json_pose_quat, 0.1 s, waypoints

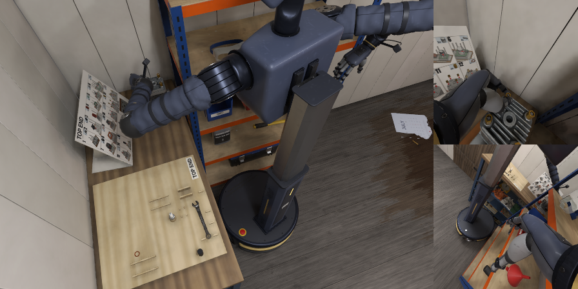R 18 -466 243, 0 0 -100, 13 99 0, 96, tips 15 -12 123, 21 106 124, 4 106 125, -13 107 122, -28 104 102. L 651 274 185, 45 -59 -67, -80 -60 -1, 0, tips 17 -37 123, 16 -57 126, 7 -45 63, -10 -43 56, -22 -42 51. Base. Camera -420 559 1135, 47 -30 -83, -58 -81 -4
{"right": {"position": [0.018, -0.466, 0.243], "rotation": [0.001, -0.066, -0.998, -0.002], "gripper": 0.096, "thumb": [0.015, -0.012, 0.123], "index": [0.021, 0.106, 0.124], "middle": [0.004, 0.106, 0.125], "ring": [-0.013, 0.107, 0.122], "little": [-0.028, 0.104, 0.102]}, "left": {"position": [0.651, 0.274, 0.185], "rotation": [0.178, 0.818, -0.408, 0.365], "gripper": 0.000, "thumb": [0.017, -0.037, 0.123], "index": [0.016, -0.057, 0.126], "middle": [0.007, -0.045, 0.063], "ring": [-0.010, -0.043, 0.056], "little": [-0.022, -0.042, 0.051]}, "base": [0.000, 0.000, 0.000]}

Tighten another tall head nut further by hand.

{"right": {"position": [0.019, -0.467, 0.242], "rotation": [0.001, -0.064, -0.998, -0.002]}, "left": {"position": [0.652, 0.273, 0.185], "rotation": [0.185, 0.810, -0.422, 0.362], "thumb": [0.021, -0.076, 0.101], "index": [0.025, -0.014, 0.098], "middle": [0.007, -0.045, 0.062], "little": [-0.021, -0.042, 0.050]}, "base": [0.000, 0.000, -0.001]}
